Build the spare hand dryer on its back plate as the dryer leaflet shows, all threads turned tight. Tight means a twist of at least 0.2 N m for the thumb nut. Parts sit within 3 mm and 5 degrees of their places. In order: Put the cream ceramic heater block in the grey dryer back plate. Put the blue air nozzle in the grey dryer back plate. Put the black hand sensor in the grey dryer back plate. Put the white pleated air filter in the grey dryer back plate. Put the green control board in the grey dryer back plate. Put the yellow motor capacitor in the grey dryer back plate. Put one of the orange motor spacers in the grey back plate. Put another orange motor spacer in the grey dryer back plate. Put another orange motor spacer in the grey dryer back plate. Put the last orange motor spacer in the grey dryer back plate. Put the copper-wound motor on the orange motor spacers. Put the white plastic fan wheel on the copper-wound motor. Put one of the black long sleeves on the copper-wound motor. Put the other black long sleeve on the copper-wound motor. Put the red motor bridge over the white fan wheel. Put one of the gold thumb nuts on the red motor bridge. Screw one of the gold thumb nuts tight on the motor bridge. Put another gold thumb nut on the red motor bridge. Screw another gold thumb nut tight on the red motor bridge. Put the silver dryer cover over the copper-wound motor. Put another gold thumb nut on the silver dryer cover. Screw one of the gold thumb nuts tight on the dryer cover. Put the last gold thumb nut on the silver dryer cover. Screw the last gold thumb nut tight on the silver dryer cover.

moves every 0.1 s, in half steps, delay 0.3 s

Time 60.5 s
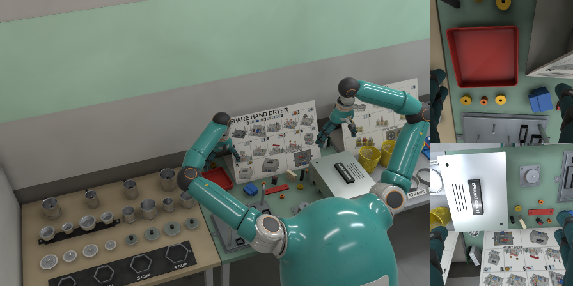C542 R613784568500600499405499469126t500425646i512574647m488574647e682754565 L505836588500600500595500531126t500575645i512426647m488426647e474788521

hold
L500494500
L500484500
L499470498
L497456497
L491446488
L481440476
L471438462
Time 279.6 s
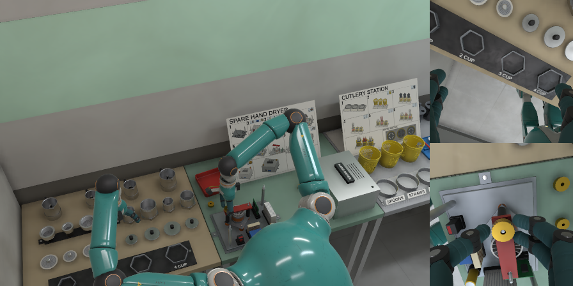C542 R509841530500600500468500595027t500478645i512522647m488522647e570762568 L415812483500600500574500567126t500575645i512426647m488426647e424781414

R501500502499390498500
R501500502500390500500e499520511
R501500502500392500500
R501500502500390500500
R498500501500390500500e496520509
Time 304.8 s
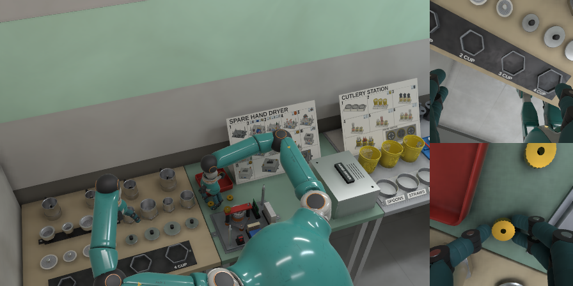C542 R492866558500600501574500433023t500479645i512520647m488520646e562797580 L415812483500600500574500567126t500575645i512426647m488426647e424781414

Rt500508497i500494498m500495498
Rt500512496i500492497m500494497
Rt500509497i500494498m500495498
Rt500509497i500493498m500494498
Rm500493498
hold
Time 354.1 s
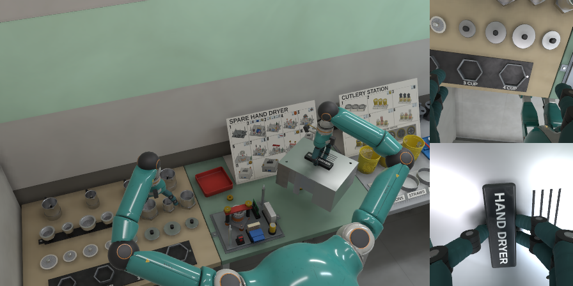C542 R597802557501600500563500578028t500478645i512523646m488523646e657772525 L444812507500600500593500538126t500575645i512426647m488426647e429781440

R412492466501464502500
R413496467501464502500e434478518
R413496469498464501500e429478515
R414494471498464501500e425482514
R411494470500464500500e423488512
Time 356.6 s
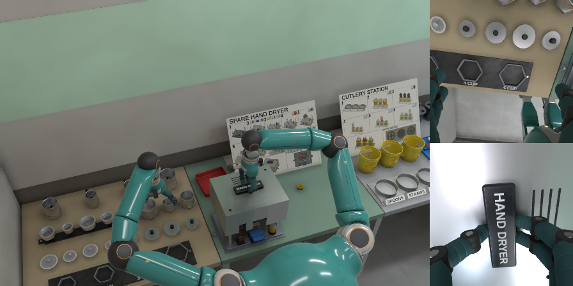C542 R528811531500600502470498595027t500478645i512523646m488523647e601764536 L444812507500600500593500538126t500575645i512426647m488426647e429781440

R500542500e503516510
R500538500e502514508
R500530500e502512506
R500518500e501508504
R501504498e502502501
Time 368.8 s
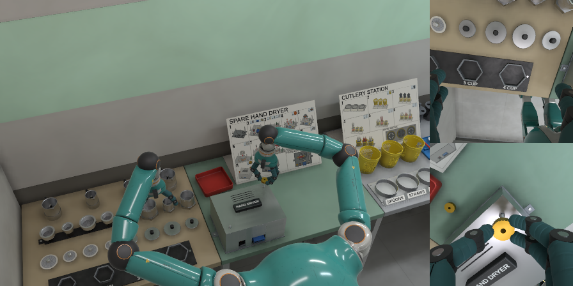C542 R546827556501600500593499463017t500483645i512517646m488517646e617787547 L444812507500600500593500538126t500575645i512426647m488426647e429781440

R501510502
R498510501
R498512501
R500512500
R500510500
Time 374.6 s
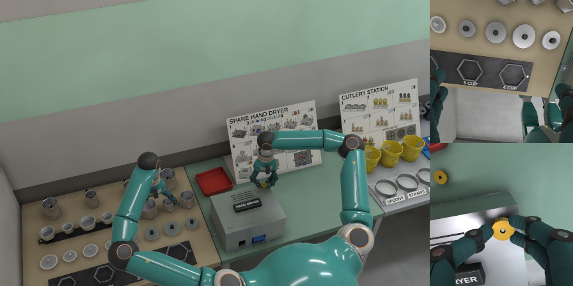C542 R546834556502600499598498518017t500482645i512517646m488517646e618769540 L444812507500600500593500538126t500575645i512426647m488426647e429781440

R500502500499400502500t500496500i500503499m500503500e506514507
R500500500498398501500t500497500
R499498498498398501500
R502500499498398501500
R504500499500398500500e505512505
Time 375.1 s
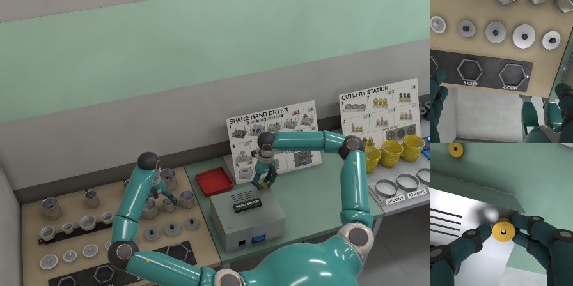C542 R546835556501600499574500567024t500479646i512520647m488520647e619772541 L444812507500600500593500538126t500575645i512426647m488426647e429781440

R502500499500398500500
R502500499498398501500
R501502502498398501500e503510503
R501502502498396501500
R500498500498396501500
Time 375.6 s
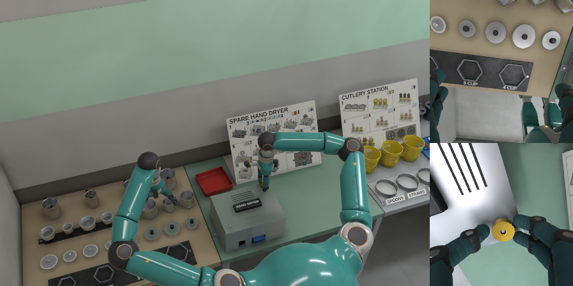C542 R547835555501600500486501599027t500477646i512522646m488522647e619776543 L444812507500600500593500538126t500575645i512426647m488426647e429781440

R502500501498398501500
R501502502500398500500e499512504
R501500502500398500500
R500500500498398501500
R501500502498398501500e501512504
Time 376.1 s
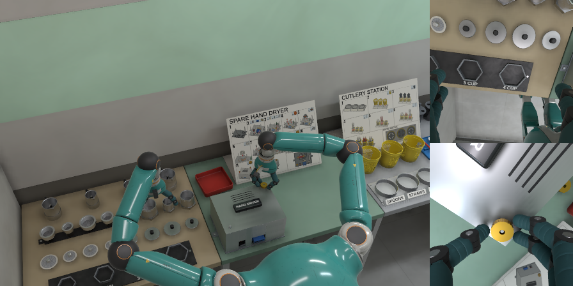C542 R547835555501600499410502544027t500477646i512522646m488522647e620781545 L444812507500600500593500538126t500575645i512426647m488426647e429781440

R499500502500398500500
R498500501501398502500
R498500501498398501500e499508502
R501500502500398500500
R498500501500398500500
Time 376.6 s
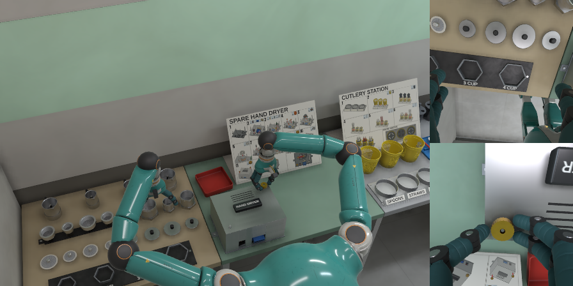C542 R547835556502600499409501459027t500477646i512522646m488522647e619784546 L444812507500600500593500538126t500575645i512426647m488426647e429781440

R498502501500398500500e501508502
R498500501500398500500
R500498500500398500500
R500500500500398500500
R498502499498398501500e497510503
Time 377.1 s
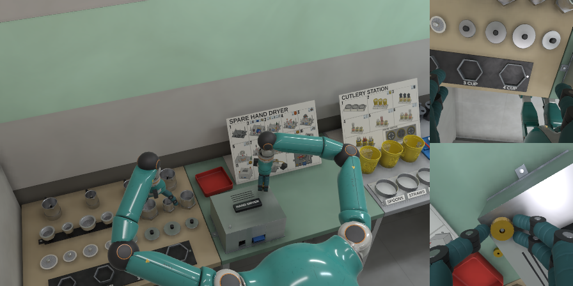C542 R546835556501600500483500402027t500477646i512522646m488522647e619787547 L444812507500600500593500538126t500575645i512426647m488426647e429781440

R498500499498398501500
R499500498500398500500
R499500498501404502500e501508502
R500500500501440502500
R500500500500480500500
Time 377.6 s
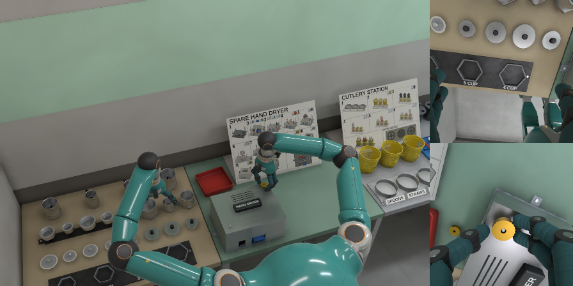C542 R546835556501600500578499437027t500477646i512522646m488522647e618790547 L444812507500600500593500538126t500575645i512426647m488426647e429781440

R500500500
hold
Rt500504500i500496500m500495500
R500500500500504500500t500505500i500495500
R500500500500508500500t500505500m500494500
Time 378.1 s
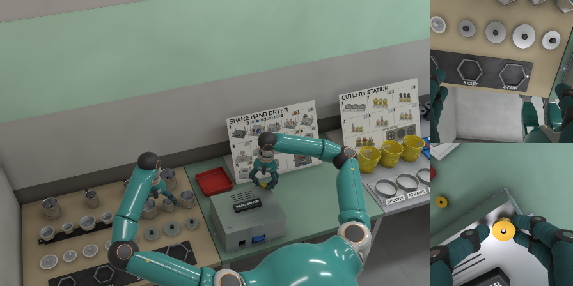C542 R546835556500600500598500479027t500477646i512522646m488522647e618791548 L444812507500600500593500538126t500575645i512426647m488426647e429781440

R500500500500510500500t500505500i500499500m500499500
R500500500500518500500t500503499i500498499m500497499
R501500502500552500500t500507497i500495498m500493497
R501500502500590500500t500511495i500491497m500490496
R501500502500606500500t500511495i500491497m500490496e503484497
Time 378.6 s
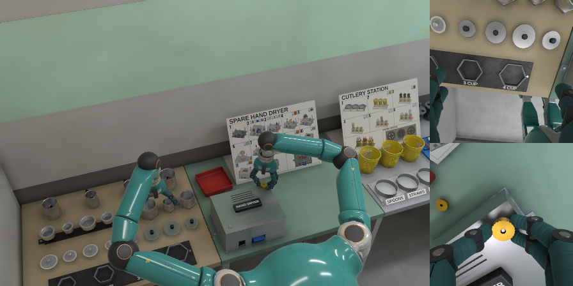C542 R546835556500600500596500473020t500482646i512519647m488519647e618791548 L444812507500600500593500538126t500575645i512426647m488426647e429781440

R501500502500608500500t500511496m500490497
R502498499500608500500i500491497
R502498499500608500500
R502500499500610500500e503484495
R502500499500610500500
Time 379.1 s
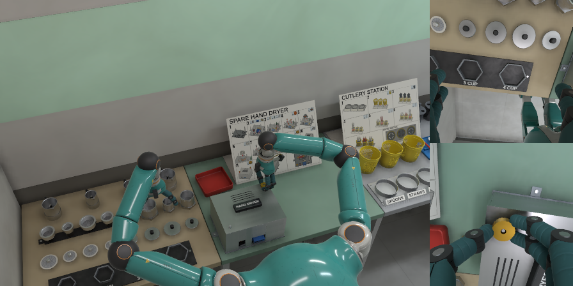C542 R546835556500600500550500413017t500483645i512518646m488517647e619789547 L444812507500600500593500538126t500575645i512426647m488426647e429782440

R502498499500610500500
R502500499500608500500e501486496
R501500498500610500500
R501498498500610500500
R499498498498608501500e501486496
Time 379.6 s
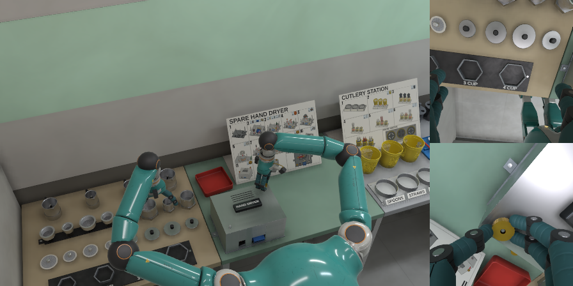C542 R547835556500600500442500419017t500483645i512517646m488517647e620786546 L444812507500600500593500538126t500575645i512426647m488426647e429781440

R499500498498608501500
R499500496500608500500
R499498496500610500500e500482494
R499498498500610500500
R498498499500610500500
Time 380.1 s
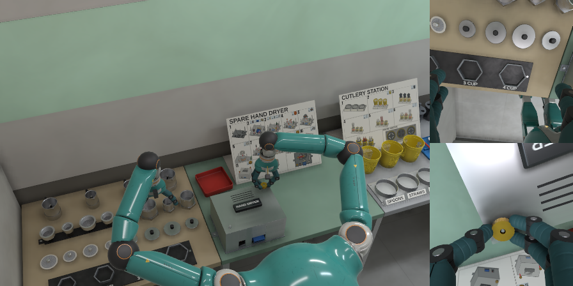C542 R547835556500600499400500508017t500482645i512517646m488517647e620782545 L444812507500600500593500538126t500575645i512426647m488426647e429781440

R498498499500608500500e500484494
R498500499500610500500
R498500499500610500500
R496498499500608500500e496482493
R496498499500608500500
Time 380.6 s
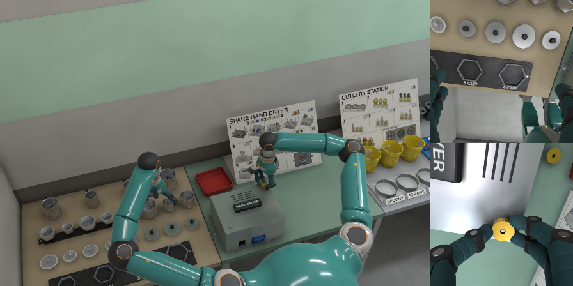C542 R547835555500600500456500590017t500482645i512517646m488517647e620778544 L444812507500600500593500538126t500575645i512426647m488426647e429781440

R496498501500608500500
R496500501500610500500e494484493
R496500501502610499500
R498498501502610499500
R499498502500602500500e497480490
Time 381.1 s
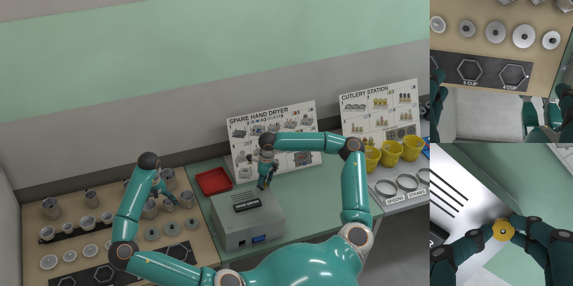C542 R547835555500600499555500583017t500482645i512517646m488517647e620775542 L444812507500600500593500538126t500575645i512426647m488426647e429781440

R499500502500562500500
R498498501500522500500
hold
hold
R500500500500494500500t500509496i500494498m500492497
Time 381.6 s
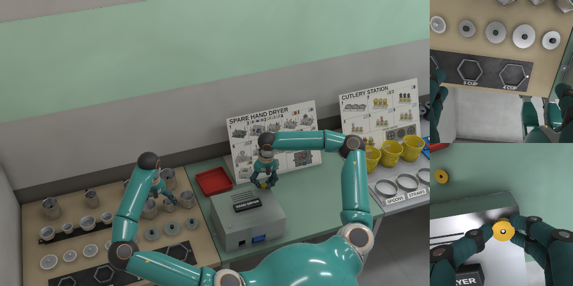C542 R546835556501600500598499518017t500483645i512517646m488517647e619770540 L444812507500600500593500538126t500575645i512426647m488426647e429781440

R500500500501484502500t500503499i500498499m500497499
R500498500501450502500t500499500i500501500m500501500
R500498500500416500500t500498500i500502500m500502500
R500500500500400500500t500497500i500503500m500503500e502512506
R499500498500398500500t500497500m500503500
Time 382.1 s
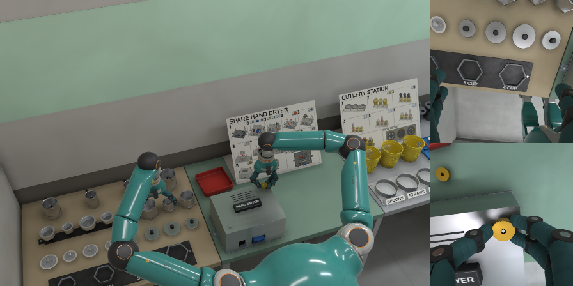C542 R546835556500600500596500528019t500482645i512519646m488518647e619770540 L444812507500600500593500538126t500575645i512426647m488426647e429781440

R501500498500398500500i500501500
R502502499500398500500
R502502501500396500500e502514506
R502500499500396500500t500499500m500501500
R502498499500398500500
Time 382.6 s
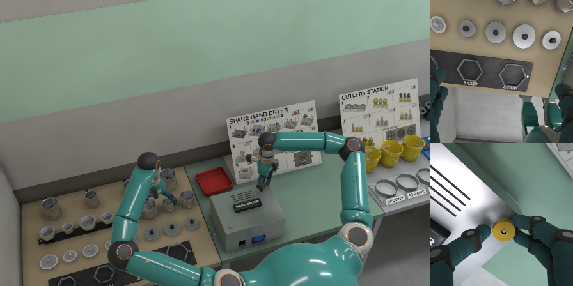C542 R546835555500600500543500590026t500478646i512521646m488522647e620774542 L444812507500600500593500538126t500575645i512426647m488426647e429781440

R502500501500400500500e501510504
R501500502500398500500i500501500m500500499
R501500502500398500500
R501500502500398500500
R501500502500398500500e499512504
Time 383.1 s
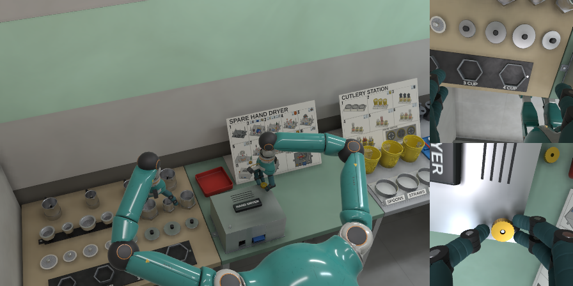C542 R547835555500600499450501586027t500477646i512521646m488522647e620778544 L444812507500600500593500538126t500575645i512426647m488426647e429781440

R500500500499398498500
R500500500500398500500
R501500502500396500500e497508503
R501500502500398500500
R498500501500398500500
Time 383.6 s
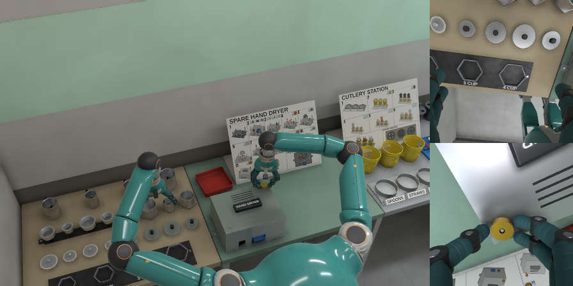C542 R547835556501600499400501497028t500477646i512522646m488522646e620782545 L444812507500600500593500538126t500575645i512426647m488426647e429781440

R498500501500398500500e497508503
R498500501500398500500
R498500501500398500500
R500502500500398500500
R498500501500398500500e497510503
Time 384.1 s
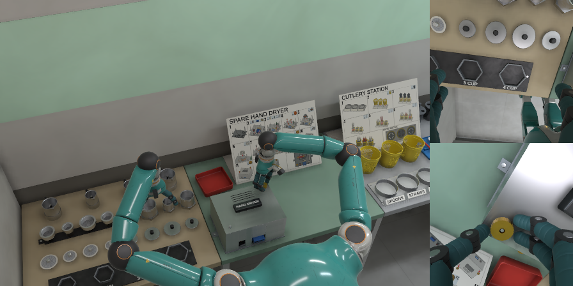C542 R547835556501600500447500416028t500477646i512522646m488522646e619785546 L444812507500600500593500538126t500575645i512426647m488426647e429781440

R498500501500398500500
R498500499500398500500e499506502
R499500498500398500500
R499498498500398500500
R499500498500398500500e499510502
